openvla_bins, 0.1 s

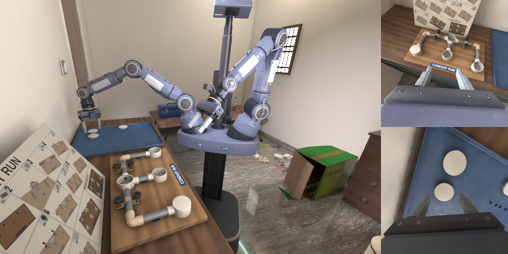R -606 11 1058, -3 93 36, 59 -27 76, 73. L 21 0 707, -60 79 -11, -57 -33 75, 60. Base. Camera 478, 4 -93 -36

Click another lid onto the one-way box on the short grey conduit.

129 136 131 128 128 128 170 128 128 128 128 128 128 138 128 128 128
